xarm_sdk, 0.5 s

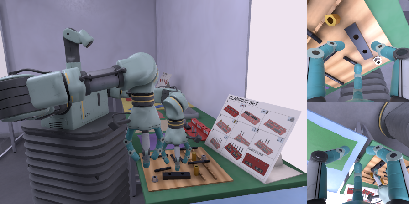R 481 -303 210, 0 0 -100, -43 90 0, 40, tips 0 -29 147, 24 14 147, -24 14 147. L 498 -34 67, 0 0 -100, 33 -94 0, 62, tips 0 39 147, 34 -19 147, -34 -19 146. Base. Camera 707 -835 486, -34 92 -20, 94 34 -3
right.set_servo_cartesian([481.3, -302.5, 209.9, 179.8, 0.0, -154.7])
right.set_gripper_position(240)
right.move_thumb(0.0, -28.5, 146.6)
right.move_index(24.1, 13.9, 146.7)
right.move_middle(-24.1, 13.9, 146.7)
left.set_servo_cartesian([498.2, -33.7, 66.8, -180.0, -0.3, 19.2])
left.set_gripper_position(370)
left.move_thumb(0.0, 38.9, 146.5)
left.move_index(34.0, -19.4, 146.5)
left.move_middle(-33.7, -19.5, 146.5)
base.move(0.0, 0.0, 0.0)

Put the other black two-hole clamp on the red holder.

right.set_gripper_position(239)
right.move_thumb(0.0, -29.0, 146.6)
right.move_index(23.8, 14.3, 146.8)
right.move_middle(-23.8, 14.3, 146.8)
left.set_servo_cartesian([496.2, -34.7, 38.4, -180.1, 0.2, 18.7])
left.set_gripper_position(371)
left.move_index(34.0, -19.5, 146.5)
left.move_middle(-34.1, -19.6, 146.4)
base.move(-0.1, -0.1, 0.0)
